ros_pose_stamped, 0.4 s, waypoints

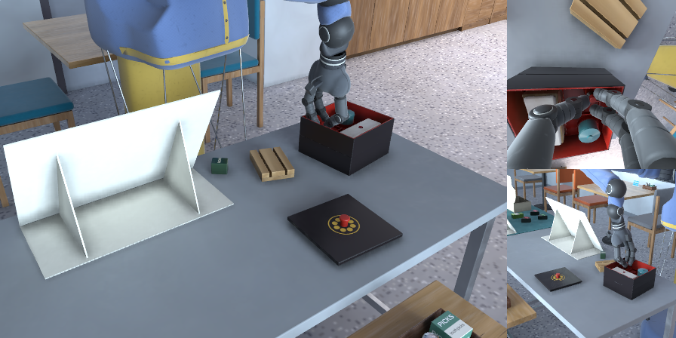R 664 -48 100, -19 19 -96, -98 2 20, 1, tips 0 -14 176, 15 13 178, -15 8 177. Camera 1361 -988 653, -61 60 -52, 70 71 0
pose: {position: {x: 0.6638, y: -0.0477, z: 0.0997}, orientation: {x: 0.686, y: -0.715, z: -0.135, w: 0.002}}
gripper: {position: 0.0015}
thumb: {thumb_x: 0.0000, thumb_y: -0.0137, thumb_z: 0.1761}
index: {index_x: 0.0152, index_y: 0.0127, index_z: 0.1785}
middle: {middle_x: -0.0152, middle_y: 0.0078, middle_z: 0.1768}

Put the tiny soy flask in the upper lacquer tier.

pose: {position: {x: 0.6638, y: -0.0475, z: 0.0989}, orientation: {x: 0.686, y: -0.715, z: -0.136, w: 0.002}}
gripper: {position: 0.0113}
thumb: {thumb_x: 0.0000, thumb_y: -0.0196, thumb_z: 0.1761}
index: {index_x: 0.0152, index_y: 0.0180, index_z: 0.1787}
middle: {middle_x: -0.0152, middle_y: 0.0136, middle_z: 0.1770}
